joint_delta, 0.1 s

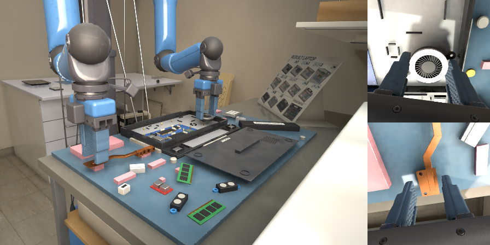R joints 17 2 105 0 -107 72, 426 -325 47, 0 0 -100, 100 1 0, 38. L joints -17 -3 111 0 -108 8, 395 120 50, 0 0 -100, 16 99 0, 52. Torso joints 751. Base. Camera 879 -573 277, -62 73 -30, 75 66 5

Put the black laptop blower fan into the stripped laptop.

R499495487500518501500 L500497489500514499490 B500500500
